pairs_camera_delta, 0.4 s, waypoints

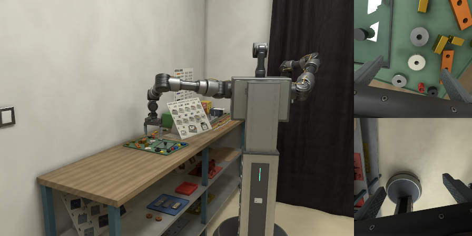R 875 -136 2377, 0 98 20, 99 3 -14, 110. L -171 119 2106, 1 98 20, -91 -8 40, 110. Base. Camera 612, 0 -98 -20

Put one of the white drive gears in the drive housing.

R: position x=+0 y=+0 z=+0 | L: position x=-6 y=+9 z=+17 rotation rx=+0.0 ry=-0.1 rz=+0.5 grip=-55 | base forward=+0 left=+0 turn_left=+0.0
